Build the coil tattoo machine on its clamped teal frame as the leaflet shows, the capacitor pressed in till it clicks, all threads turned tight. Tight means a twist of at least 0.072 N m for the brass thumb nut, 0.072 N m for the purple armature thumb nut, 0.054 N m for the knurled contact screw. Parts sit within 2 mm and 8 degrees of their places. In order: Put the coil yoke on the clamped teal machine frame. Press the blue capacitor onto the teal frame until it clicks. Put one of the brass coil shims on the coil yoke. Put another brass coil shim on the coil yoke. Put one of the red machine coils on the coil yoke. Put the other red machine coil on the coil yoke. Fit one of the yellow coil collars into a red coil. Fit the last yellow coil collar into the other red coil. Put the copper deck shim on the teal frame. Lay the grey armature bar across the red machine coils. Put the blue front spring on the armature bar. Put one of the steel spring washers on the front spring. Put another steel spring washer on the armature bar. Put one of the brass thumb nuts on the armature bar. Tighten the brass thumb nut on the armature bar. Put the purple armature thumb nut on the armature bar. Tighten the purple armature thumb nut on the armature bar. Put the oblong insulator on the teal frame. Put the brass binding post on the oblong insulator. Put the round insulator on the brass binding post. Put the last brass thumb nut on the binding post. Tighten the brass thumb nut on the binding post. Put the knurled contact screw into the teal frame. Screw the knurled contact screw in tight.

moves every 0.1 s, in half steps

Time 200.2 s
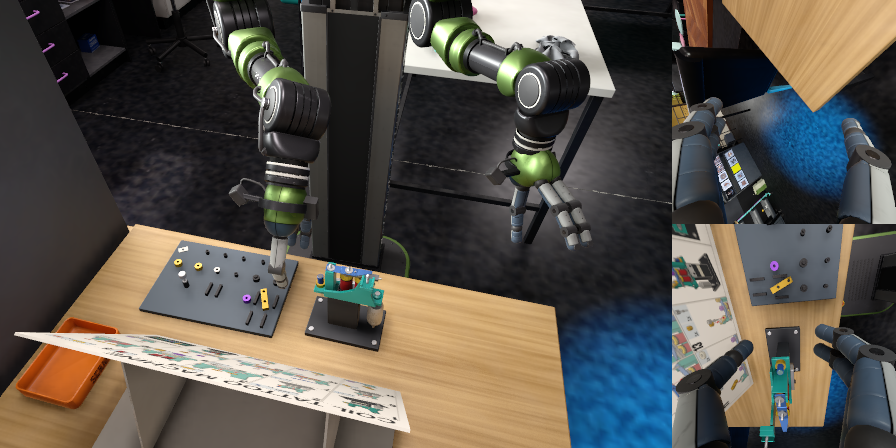C545 R480632363499600498521503598064t500458646i512540647m488539647e455582463 L584628372521572434479569569126t500575645i512426647m488426647e550583479

R444516521502506499500t500512500i500488500m500488500
R445516523t500512500i500488500m500488500
R445516523502504499500t500512500i500488500m500488500
R446516522502504499500t500513500i500488500m500488500
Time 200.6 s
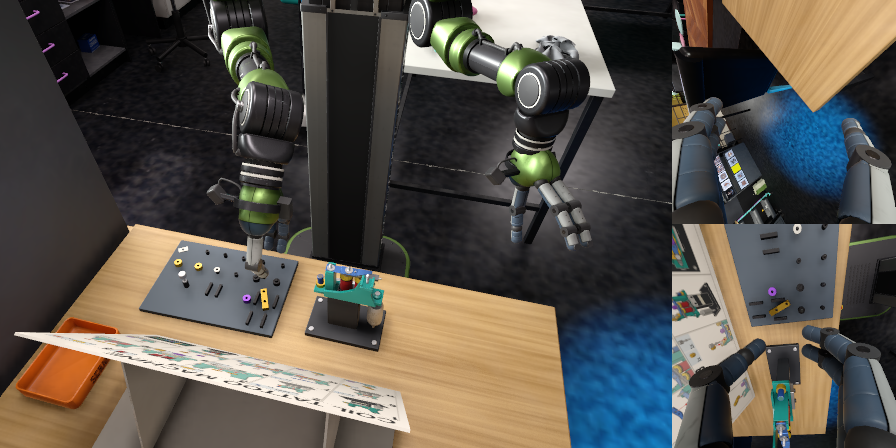C545 R471635367500600499524501597036t500473646i512526647m488525647e452583468 L584628372521572434479569569126t500575645i512426647m488426647e550583479

R446516521502504499500t500502500i500499500m500499500
R446516521503504501500t500505498i500496499m500496499
R446516522503504501500t500502500i500498500m500499500
R446514522502504499500t500505499i500496499m500496499
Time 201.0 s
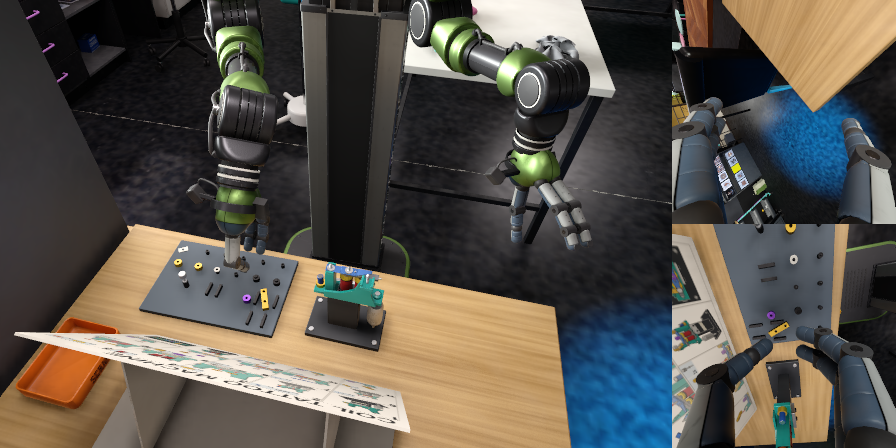C545 R462638370500600500526500596023t500480645i512521646m488520646e450583472 L584628372521572434479569569126t500575645i512426647m488426647e550583479

R446514522502504499500t500506499i500496499m500496499
R445516523502504499500t500499500i500500501m500501500
R444516521500506500500t500502500i500498500m500499500
R444516521t500500501i500499501m500499501
